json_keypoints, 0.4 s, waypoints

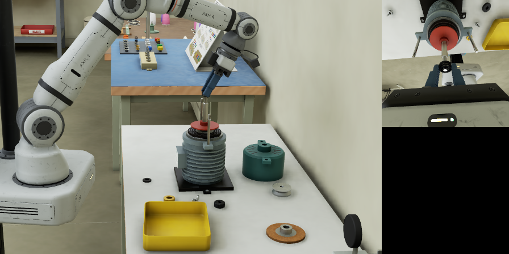R 500 250 1015, -45 -8 -89, 18 -98 0, 27. Base. Camera 558 -1609 1531, -5 95 -32, 100 6 3
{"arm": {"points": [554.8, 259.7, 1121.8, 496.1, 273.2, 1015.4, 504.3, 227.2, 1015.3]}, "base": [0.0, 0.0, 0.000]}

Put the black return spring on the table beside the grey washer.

{"arm": {"points": [514.8, 279.2, 1158.9, 455.8, 278.6, 1052.8, 467.2, 244.6, 1052.8]}, "base": [-0.1, 0.0, 0.000]}
